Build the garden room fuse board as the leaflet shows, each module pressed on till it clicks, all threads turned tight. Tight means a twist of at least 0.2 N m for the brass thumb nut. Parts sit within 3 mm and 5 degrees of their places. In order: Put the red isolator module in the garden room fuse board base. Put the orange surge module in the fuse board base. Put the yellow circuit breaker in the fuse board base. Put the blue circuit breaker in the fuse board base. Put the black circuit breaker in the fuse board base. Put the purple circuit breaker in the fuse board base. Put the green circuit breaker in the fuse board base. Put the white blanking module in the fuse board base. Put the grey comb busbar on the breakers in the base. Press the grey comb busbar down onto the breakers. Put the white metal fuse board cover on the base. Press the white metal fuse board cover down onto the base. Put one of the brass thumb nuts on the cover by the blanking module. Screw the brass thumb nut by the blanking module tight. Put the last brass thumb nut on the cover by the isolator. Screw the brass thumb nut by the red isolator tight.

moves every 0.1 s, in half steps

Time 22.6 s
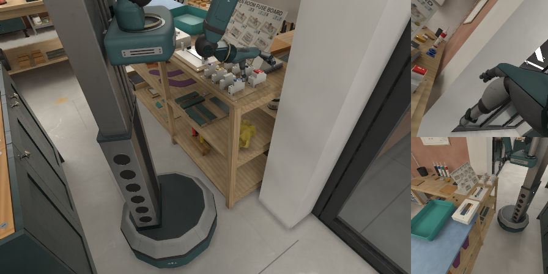C543 R546617463547588511587452512096t515488623i521606624m504606625e526501455

hold
R499500504 B500500498
R499500506500498500500 B500500494
R499500506 B500500489
R499500508500498500500 B500500485
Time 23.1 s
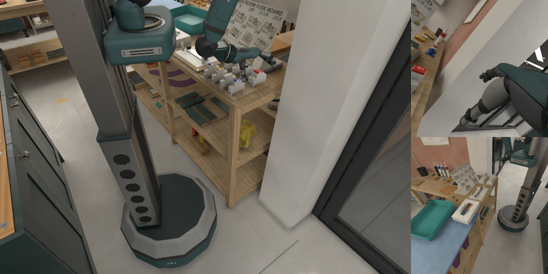C543 R546617462547588511587452512096t515488623i521606624m504606625e526501454

R498500511500496500500 B500500482
R496500513500496500500 B500500483
R497500515500496500500 B500500486
R497500515500496500500 B500500491
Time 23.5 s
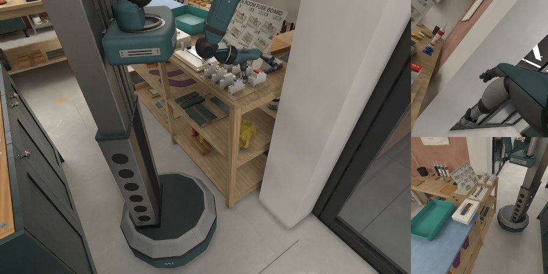C543 R546617459547588510587452509096t515488623i521606624m504606625e526501452

R497500515500496500500
R497500515500496500500
R497500515500496500500
R498500511
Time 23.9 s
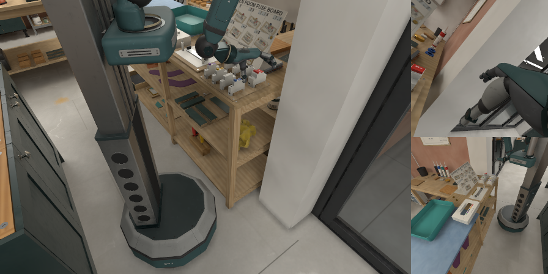C543 R546617462547588511587452511096t515488623i521606624m504606625e526501454

hold
R500500502500500500500
hold
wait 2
B500500499
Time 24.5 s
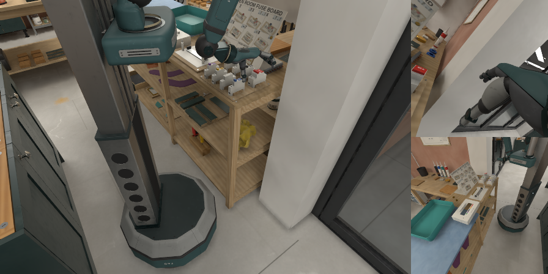C543 R546617462547588511587452512096t515488623i521606624m504606625e526501454

B500500493
B500500484
B500500473
R500500498 B499500463
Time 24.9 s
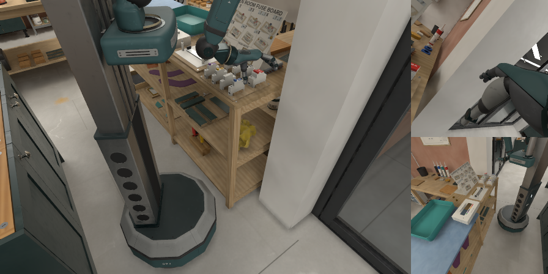C543 R547617456547588509587452507096t515488623i521606624m504606625e526501451

B499500454
R500500498 B499500446
B499500439
B499500432
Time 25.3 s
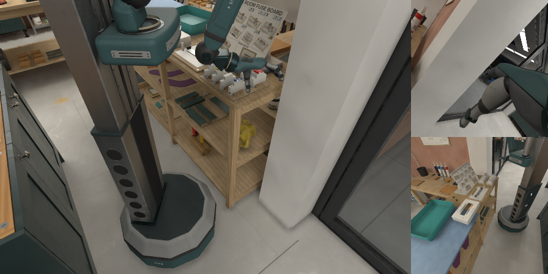C543 R548617438548588501588452493096t515488623i521606624m504606625e526501437

B499500427
B499500421
R500500498 B499500418
B499500415
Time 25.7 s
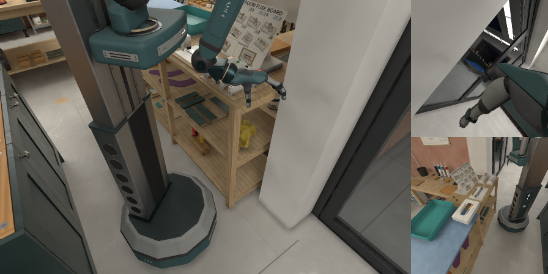C543 R545617416547588492585452476096t515488623i521606624m504606625e523501417

B499500414
B499500414
B499500415
B499500417
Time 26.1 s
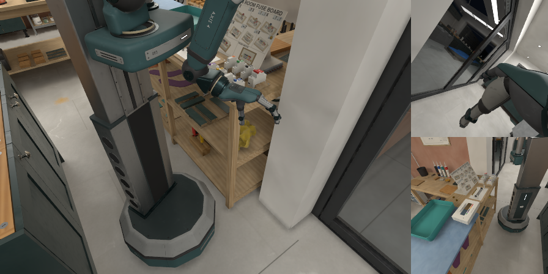C543 R535617390544588480576452456096t515488623i521606624m504606625e515501396

B499500421
B499500426
B499500431
B499500438
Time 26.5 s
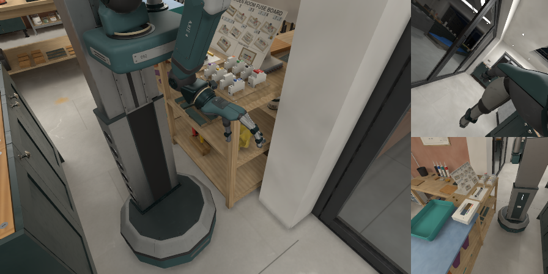C543 R522617369539588471565452441096t515488623i521606624m504606625e503501380

R500500500 B499500446
B499500454
B500500462
B500500472
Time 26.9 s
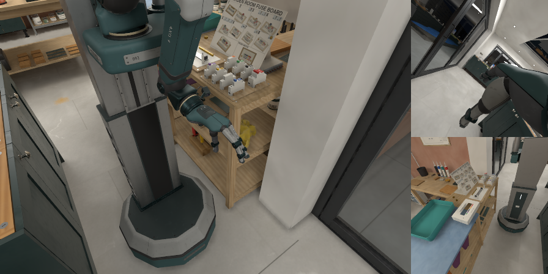C543 R510617357534588466556452432096t515488623i521606624m504606625e494501371

R500500500 B500500482
R502500502
hold
hold
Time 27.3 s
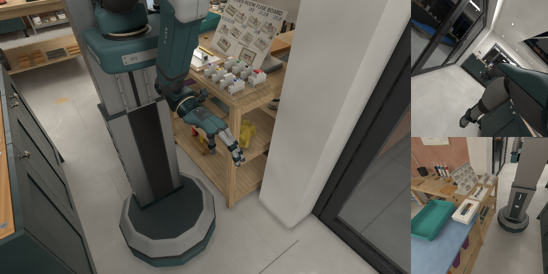C543 R509617356533588465554452431096t515488623i521606624m504606625e492501369

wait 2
Rm500499500
Ri498500500m500488501
Ri496500500m500457488
Ri495500500m501442464
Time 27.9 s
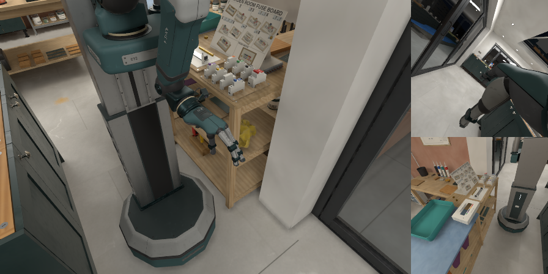C543 R509617356533588465554452431095t515488623i519606624m504591625e492501369

Ri496500500m502454454
Rm502478464
hold
Rm500498493
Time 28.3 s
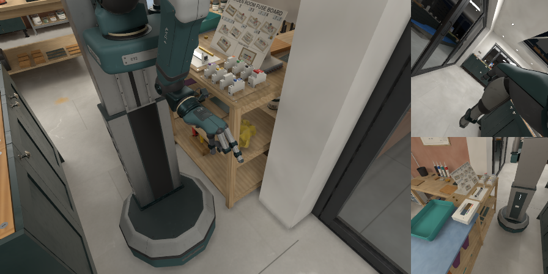C543 R509617356533588465554452431072t515488623i516605624m506544579e492501369

Rm500499495
R514502512502494502500t500510501i500485501m500500496
R549506536505482505500t500512501i500483501
R578506561505472507500t500513501i500485501
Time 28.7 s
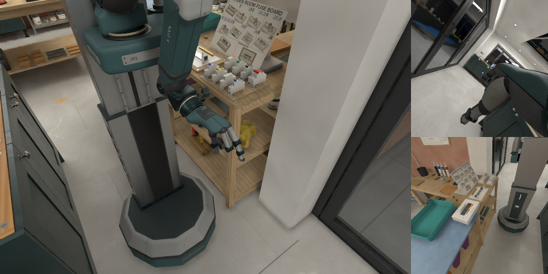C543 R511618357533588467557453432063t515493624i516597625m506544575e494500372

R587506576506466509500t500512500
R582506581506466509500t500512500i500494500
R575506586506468509500t500507500i500492500m500500499
R571504591506468509500i500497500m500499500
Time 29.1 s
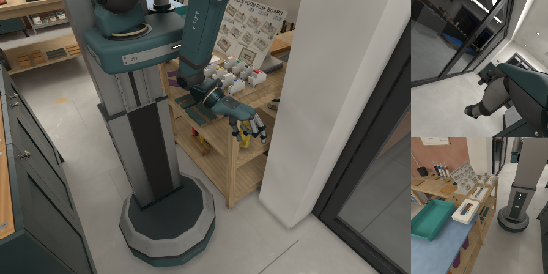C543 R529620375534592480575461447040t515509624i516584625m506544574e504496387

R568502597506468509500t500508500i500492500m500500499
R563502602506468509500t501519498i501483498m500500497
R554500606504468509500t500501500i500501500m500500501
R548498607504468509500m500500501
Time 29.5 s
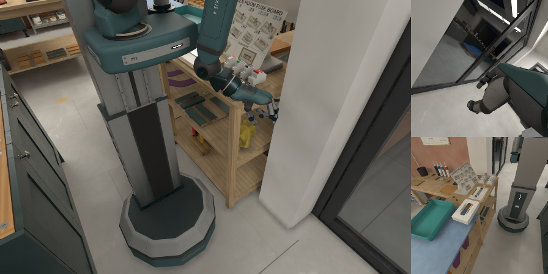C543 R542620395531595490588468465022t516521624i516571625m506544572e509492403

R542498610504468509500i499511501m500500502
R537498613502468510500
R529498615502468510500
R521496618502468512500
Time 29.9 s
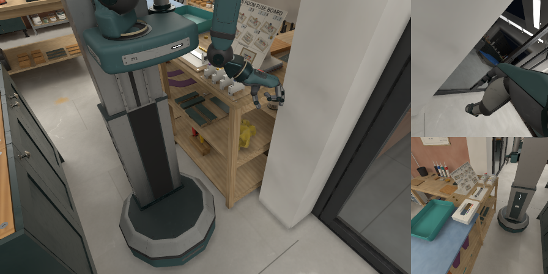C543 R549620417525597497596475485037t515511624i515582626m506543574e511488418

R516494619502468512500
R507494619500470510500
R501492618500470510500
R493492619500470510500
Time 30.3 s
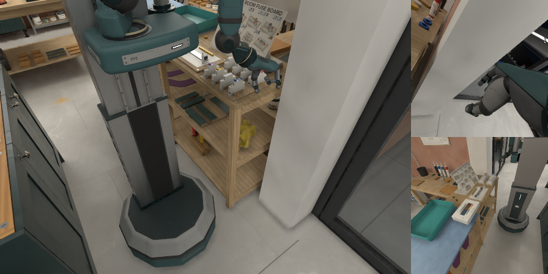C543 R551619437519598501598481504037t515511624i515582626m506543574e508484433

R487490620500470510500
R481490619497470509500
R474490616497468509500
R468490616497470509500
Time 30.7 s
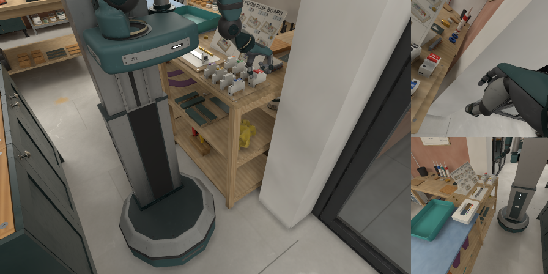C543 R547617463510599503595489528037t515511624i515582626m506543574e503481446

R460488613498470511500
R453486612496470511500
R448486607496470509500
R462488602497474507500
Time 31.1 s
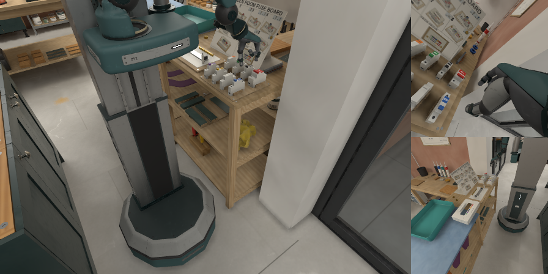C543 R539615485503600501588497548037t515511624i515582626m506543574e495478457

R495494598497480507500
R534504589499488504500
R567510579500494502500
R568510559
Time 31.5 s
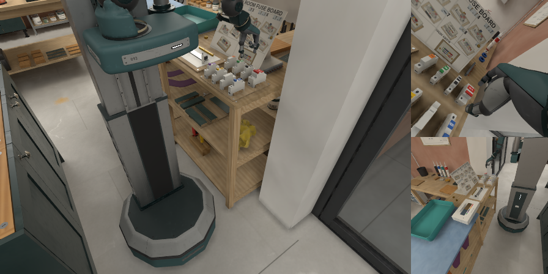C543 R542615501500600500582500557037t515511624i515582626m506543574e494481464

R538504532
hold
hold
hold
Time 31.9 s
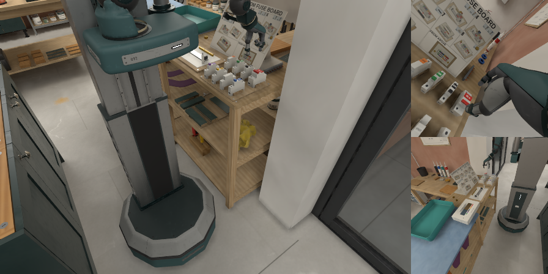C543 R549616507500600500582500557037t515511624i515582626m506543574e496484466

R512528498500502500500
R524556496500504500500
R530572495500504500500
R528566495500504500500
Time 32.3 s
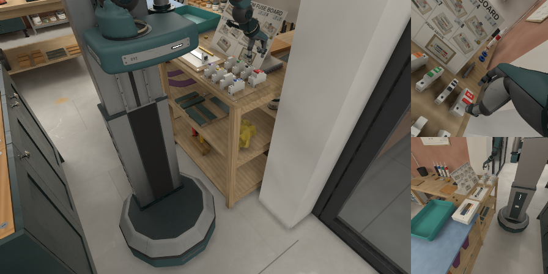C543 R552623506500600500583500556037t515511624i515582626m506543574e501492468

R517542495
hold
hold
hold
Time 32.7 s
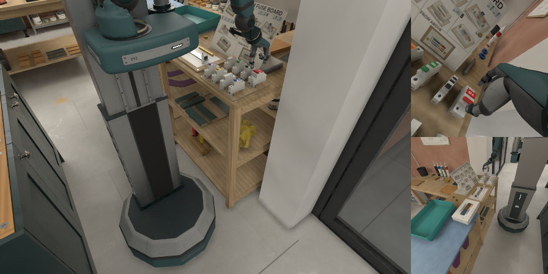C543 R555630506500600500584500554037t515511624i515582626m506543574e504496469

R500526498
R502552500t500506500i500496500
R502558500
R502544500t500506500i500495500
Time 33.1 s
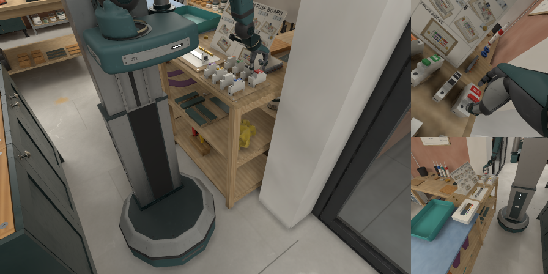C543 R555639506499600500584501554032t515515624i515580626m506543574e507503470

R498524498t500504500i500495500
R498508498t500504500i500494500
Ri500494500
R500500500t499500500i500499500
Rt500505499i501494499m500500499
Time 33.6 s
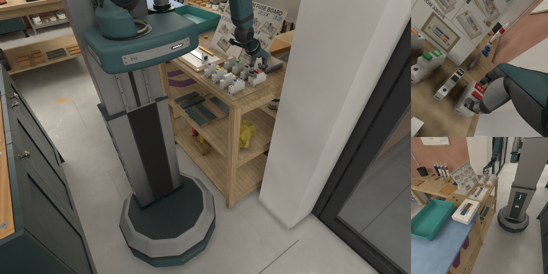C543 R555642506500600500584500554027t515518625i515575626m506543574e508506471

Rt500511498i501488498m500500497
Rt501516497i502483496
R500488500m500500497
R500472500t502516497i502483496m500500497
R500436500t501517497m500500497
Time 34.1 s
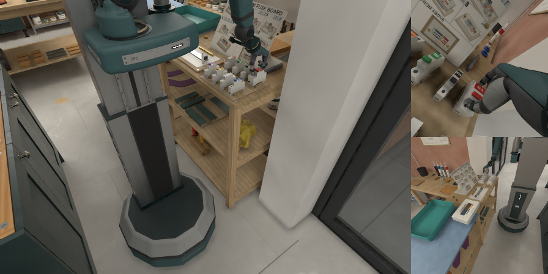C543 R555639506500600500584500554025t515519624i516574625m506544570e507504470

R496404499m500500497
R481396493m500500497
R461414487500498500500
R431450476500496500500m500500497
